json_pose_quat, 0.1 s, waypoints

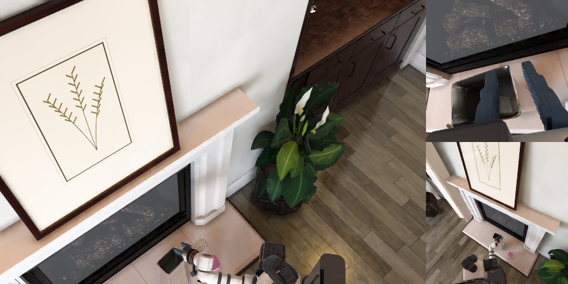R 482 -264 536, 71 -38 -59, -57 -81 -15, 34. Camera 265 475 2574, 6 -56 -82, -99 -15 3
{"arm": {"position": [0.482, -0.264, 0.536], "rotation": [0.069, 0.840, -0.301, 0.446], "gripper": 0.034}}

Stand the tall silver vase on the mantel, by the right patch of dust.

{"arm": {"position": [0.482, -0.264, 0.506]}}
